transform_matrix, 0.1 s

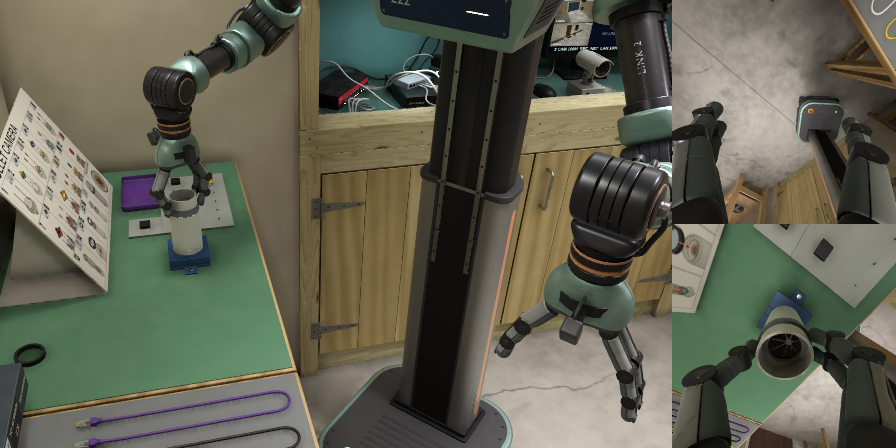R 347 -401 969, 0 0 -100, -100 7 0, 52, tips 0 -35 145, 12 34 146, -12 34 146. L 489 382 1089, 0 0 -100, 0 -100 0, 126, tips 0 75 145, 12 -74 147, -12 -74 147. Base. Camera 1096 472 1627, -70 -48 -53, -58 82 3
right matrix: -0.066 -0.998 0.002 0.347 -0.998 0.066 0.001 -0.401 -0.001 -0.002 -1.000 0.969; gripper: 0.052; thumb: 0.000 -0.035 0.145; index: 0.012 0.034 0.146; middle: -0.012 0.034 0.146
left matrix: 1.000 -0.001 -0.002 0.489 -0.001 -1.000 -0.001 0.382 -0.002 0.001 -1.000 1.089; gripper: 0.126; thumb: 0.000 0.075 0.145; index: 0.012 -0.074 0.147; middle: -0.012 -0.074 0.147
base: 0.000 0.000 0.000

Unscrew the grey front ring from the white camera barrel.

right matrix: -0.087 -0.996 0.001 0.347 -0.996 0.087 0.000 -0.402 -0.001 -0.001 -1.000 0.969; gripper: 0.055; thumb: 0.000 -0.038 0.145; index: 0.012 0.036 0.146; middle: -0.012 0.036 0.146
left matrix: 1.000 0.000 -0.001 0.489 0.000 -1.000 -0.001 0.382 -0.001 0.001 -1.000 1.089
